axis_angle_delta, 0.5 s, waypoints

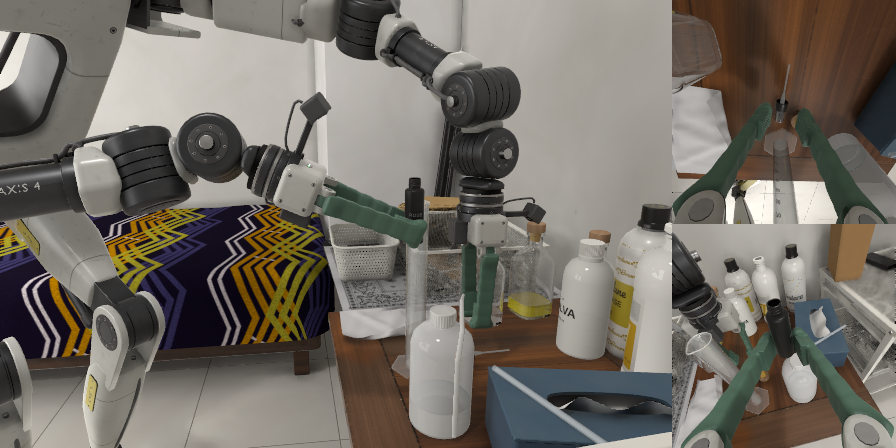R 686 225 259, 73 56 -39, 61 -80 0, 21. L 699 408 80, 4 -7 -100, 68 -73 8, 32. Camera 966 -250 412, -62 74 -26, 77 64 -2

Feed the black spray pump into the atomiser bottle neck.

right position: 0.0 0.0 0.0; gripper: 0.0
left position: 0.0 0.0 -0.4; rotation: 0.26 -0.91 -0.33 0.2; gripper: 2.8
